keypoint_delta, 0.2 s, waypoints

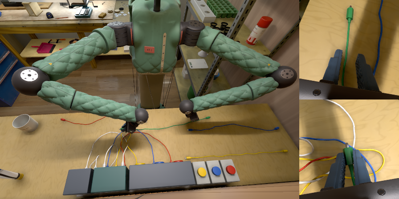R -158 839 349, -57 82 -2, -4 0 100, 15. L 355 873 456, 57 82 9, 16 0 -99, 25. Base. Camera 1909, 1 82 57, 100 -2 0

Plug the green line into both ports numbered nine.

R441500495505500493500500463 L466500496501500504498500503 B500500500
